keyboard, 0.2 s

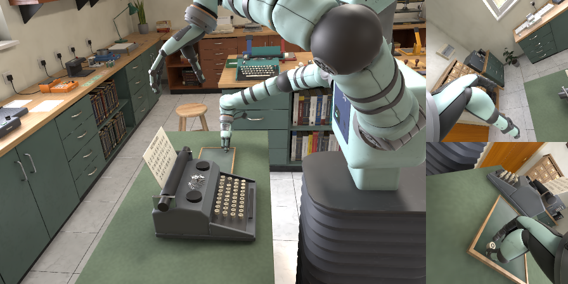R 16 724 1331, 0 100 0, -28 0 -96, 11, tips 13 23 104, 13 56 106, 6 37 63. L -83 202 665, 0 100 0, 92 0 39, 81, tips 13 10 103, 18 -89 104, 3 -90 105. Base. Camera 746, -3 46 89, 100 7 0

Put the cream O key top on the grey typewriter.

R> x7 thumb 0 5 0 index 0 -6 0
